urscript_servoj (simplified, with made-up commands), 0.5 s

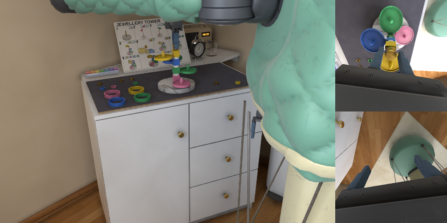R joints 34 42 -79 120 -130 82 -71, 441 -82 656, -14 10 -98, -56 -83 0, 110. L joints 90 53 -95 109 88 -85 -33, 744 260 1014, 0 0 -100, -100 -2 0, 36. Torso joints 723. Camera -634 472 1329, 90 -11 -42, -13 -99 -3
right: servoj([0.6004, 0.7322, -1.3804, 2.0910, -2.2616, 1.4378, -1.2452])
right: rq_move(0)
left: servoj([1.5634, 0.9222, -1.6546, 1.8989, 1.5324, -1.4852, -0.5687])
left: rq_move(172)
set_torso([0.723])

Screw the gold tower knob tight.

right: servoj([0.5980, 0.7309, -1.3821, 2.0850, -2.2644, 1.4334, -1.2478])
left: servoj([1.5522, 0.9228, -1.6468, 1.8964, 1.5284, -1.4818, 0.5624])
set_torso([0.726])
